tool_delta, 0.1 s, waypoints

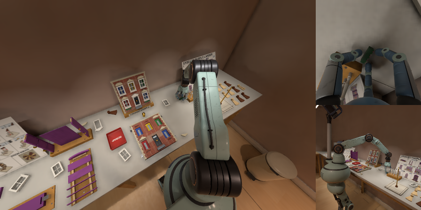R 219 721 678, 0 100 1, -57 -1 82, 38, tips 0 -26 147, 24 13 147, -24 14 146. Base. Camera 745, 0 78 63, 100 0 0

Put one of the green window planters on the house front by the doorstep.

R500501501500500501495t500503500i497498500m503499500 B500500500
